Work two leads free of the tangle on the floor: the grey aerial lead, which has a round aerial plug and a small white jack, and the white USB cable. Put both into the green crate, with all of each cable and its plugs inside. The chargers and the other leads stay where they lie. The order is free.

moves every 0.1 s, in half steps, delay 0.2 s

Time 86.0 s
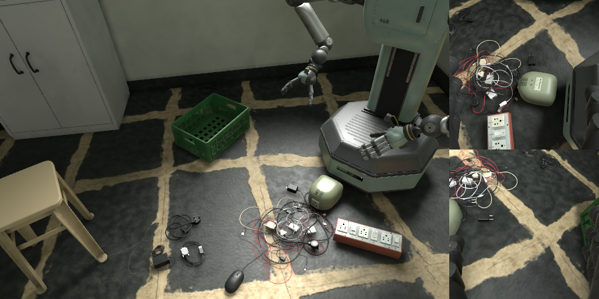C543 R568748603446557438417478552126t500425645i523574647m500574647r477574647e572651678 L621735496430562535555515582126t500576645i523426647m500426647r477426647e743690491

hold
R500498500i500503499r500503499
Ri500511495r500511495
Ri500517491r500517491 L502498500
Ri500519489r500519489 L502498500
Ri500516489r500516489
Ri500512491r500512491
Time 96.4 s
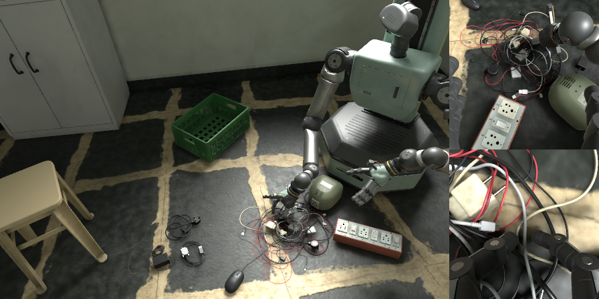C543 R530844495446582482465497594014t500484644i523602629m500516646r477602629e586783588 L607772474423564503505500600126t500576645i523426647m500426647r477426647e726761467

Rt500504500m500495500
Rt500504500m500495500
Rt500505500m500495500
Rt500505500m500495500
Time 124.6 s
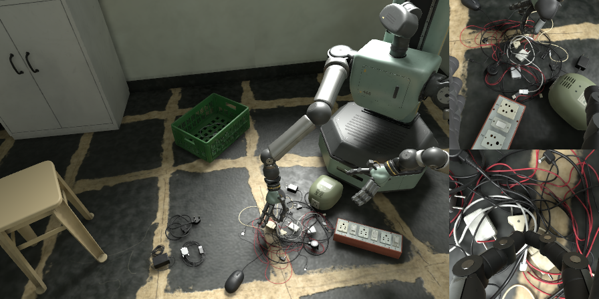C543 R532829477511583445407490466000t500492645i523593637m500506647r477593637e578719531 L607773474423564503505500600126t500576645i523426647m500426647r477426647e726761467

R502526484499498496500t500488500i500504497m500511500r500504497
R502524486499500496500i500504496r500504496
R504524488t500495500i500504496r500504496
R501522494500500498500t500499500m500501500
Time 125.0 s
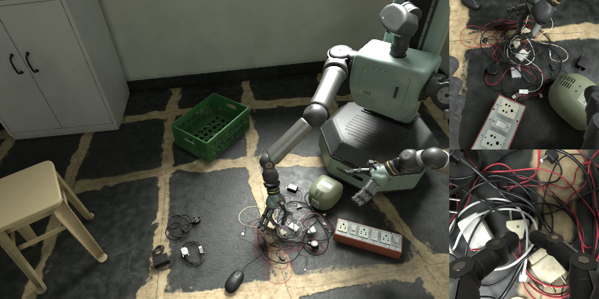C543 R532834475513582445407492465013t500484644i523597634m500515647r477597634e575724534 L607773474423564503505500600126t500576645i523426647m500426647r477426647e726761467

R501522496i500503497r500503497
R500520500
R502522500
R500516500
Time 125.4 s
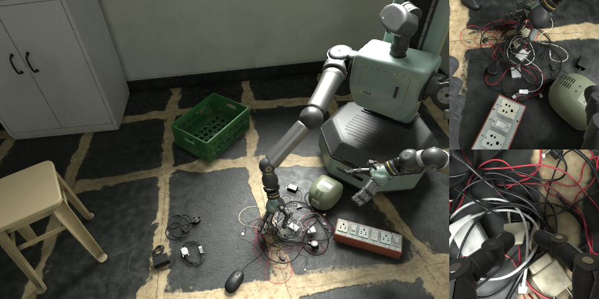C543 R532839473515582445406494466018t500481645i523596635m500517647r477596635e572729537 L607773474423564503505500600126t500576645i523426647m500426647r477426647e726761467

Rt500501501i500505496m500499500r500505496
Rm500499500
Rt500501500
Ri500504496r500504496
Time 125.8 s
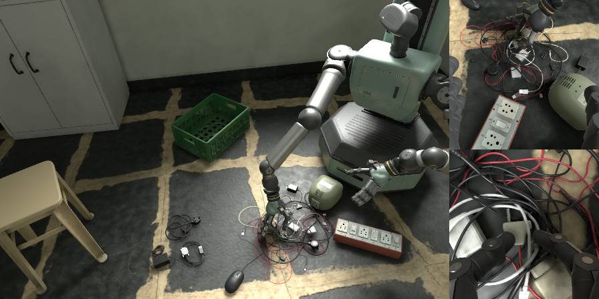C543 R532842473514582445406493466017t500481645i523597634m500516647r477597634e571733539 L607773474423564503505500600126t500576645i523426647m500426647r477426647e726761467

Ri500504497r500504497
Rt500501500
Rm500499500
Rt500504500m500496500
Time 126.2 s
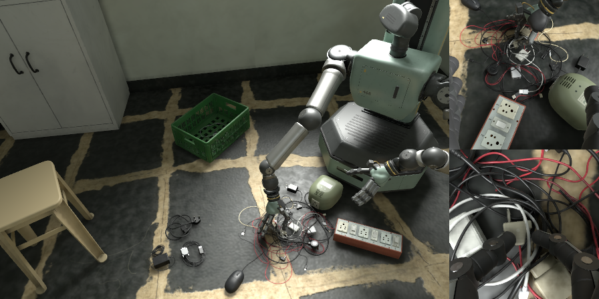C543 R533842473514582445406493466016t500482645i523600631m500516646r477600631e571733539 L607773474423564503505500600126t500576645i523426647m500426647r477426647e726761467

Rt500501500m500495500
Rt500499500m500495500
Rt500499500m500495500
Rm500495500
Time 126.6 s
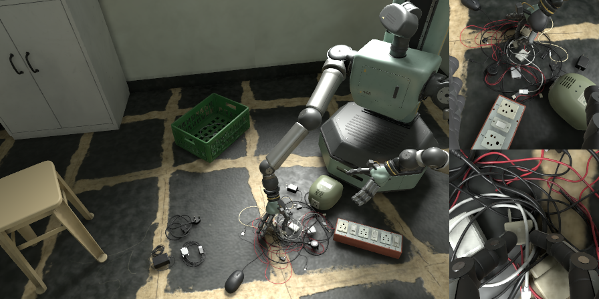C543 R533842473514582445406493466011t500483645i523602629m500512647r477602629e571733539 L607773474423564503505500600126t500576645i523426647m500426647r477426647e726761467

Rm500495500
Rm500494500
Rm500494500
Rt500501500m500498499
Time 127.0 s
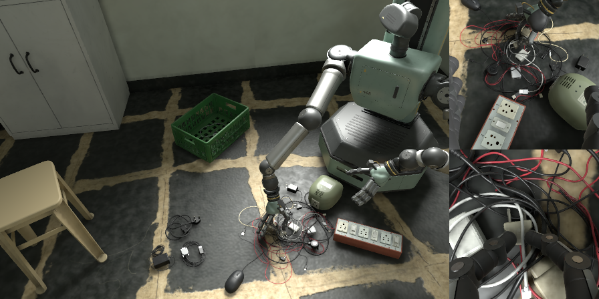C543 R532842473514582445406493466007t500483645i523603629m500507647r477603629e571733539 L607773474423564503505500600126t500576645i523426647m500426647r477426647e726761467

R502500500t500505499i500499501m500493497r500499501
Rt500507498i500495504m500490495r500495504
Rt500507498i500494505r500494505
Ri500494505r500494505
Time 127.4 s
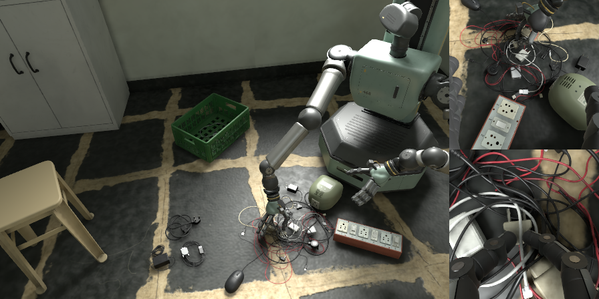C543 R532842473514582445406493466005t500483645i523602630m500506647r477602630e571733539 L607773474423564503505500600126t500576645i523426647m500426647r477426647e726761467

Ri500494505m500491496r500494505
Ri500494505r500494505
Ri500496503r500496503
Ri500499500r500499500
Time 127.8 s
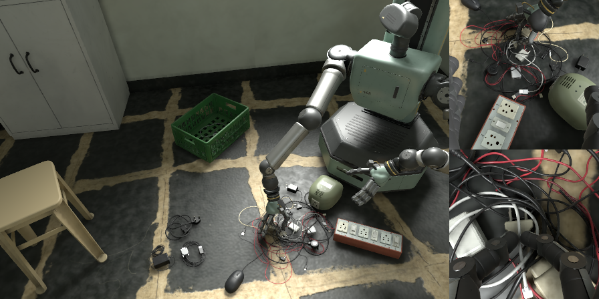C543 R532842473514582445406493465001t500485645i523595636m500503646r477595636e571733539 L607773474423564503505500600126t500576645i523426647m500426647r477426647e726761467

R499490506i500502499r500502499
R494476513
R492462515t500506498i500504497m500492496r500504497
R496460516500500502500i500501499m500490496r500501499
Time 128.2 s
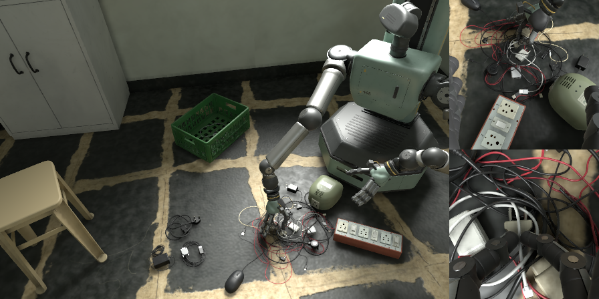C543 R532841474515582445406494466001t500485645i523591639m500503646r477591639e571732539 L607773474423564503505500600126t500576645i523426647m500426647r477426647e726761467

R500458514499500504500t500507498i500499500m500489495r500499500
R504460513499500506500t500508497i500499501r500499501
R503472506501500506500m500488494
R502488502i500501499r500501499
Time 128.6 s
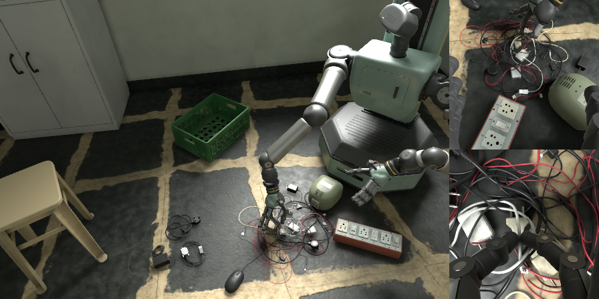C543 R532832477513582445406491466000t500485645i523588640m500503646r477588640e575724534 L607773474423564503505500600126t500576645i523426647m500426647r477426647e726761467

R500496500500500500500
Rt500509497
hold
hold
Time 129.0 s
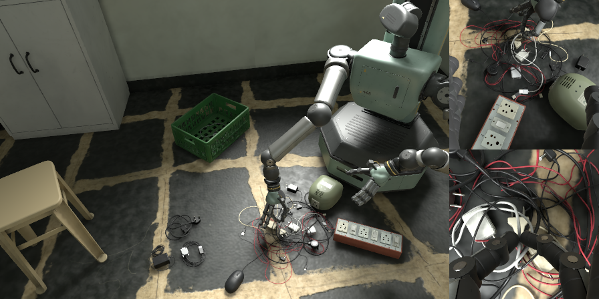C543 R532830478511583445407490466000t500485645i523585642m500503646r477585642e579721531 L607773474423564503505500600126t500576645i523426647m500426647r477426647e726761467

R504486501502500500500m500487494
R508476499
R515482492498498502500
R520498486494496503500
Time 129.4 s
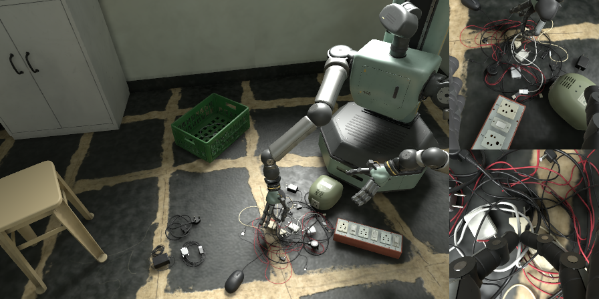C543 R532828478511583446407490466000t500485645i523584643m500503647r477584643e579720531 L607773474423564503505500600126t500576645i523426647m500426647r477426647e726761467

R522506483492496503500
R525508481492496501500e500508500
R525508481492494499500
R523506481492492497500
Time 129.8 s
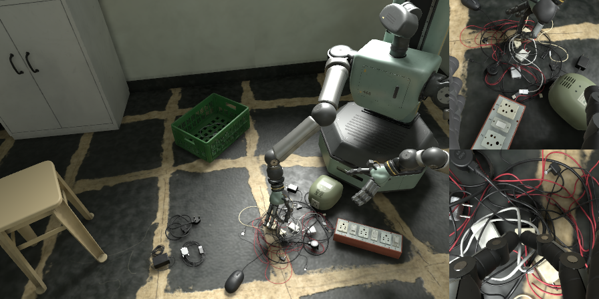C543 R537828475511581442408487464000t500485645i523584643m500503647r477584643e583719529 L607773474423564503505500600126t500576645i523426647m500426647r477426647e726761467

R525506479494490497500
R522506483494492497500
R513502490
R504498497498498500500
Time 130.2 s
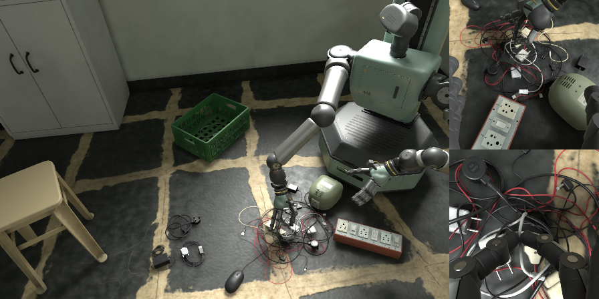C543 R542830470516578440410487459000t500485645i523584643m500503647r477584643e582721530 L607773474423564503505500600126t500576645i523426647m500426647r477426647e726761467

hold
hold
hold
R490498485498502500500
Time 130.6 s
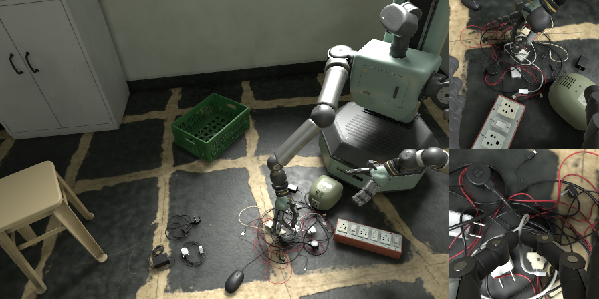C543 R543830469517577439410486458000t500485645i523584643m500503647r477584643e582722530 L607773474423564503505500600126t500576645i523426647m500426647r477426647e726761467

R480496469496502499500
R477496461494504499500
R477496461492504499500
R477500461492502499500
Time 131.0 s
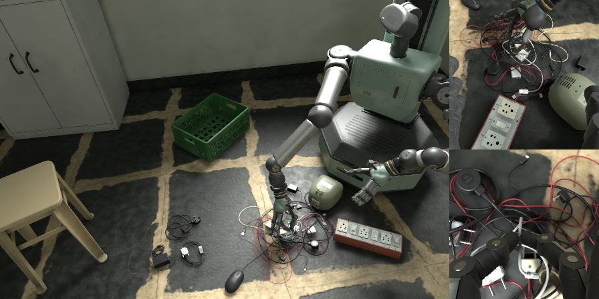C543 R540830465517576437410486459000t500485645i523584643m500503647r477584643e580724531 L607773474423564503505500600126t500576645i523426647m500426647r477426647e726761467

R479506463492502499500
R480510465490502499500
R478510469490502501500
R479510479492502501500e461566566
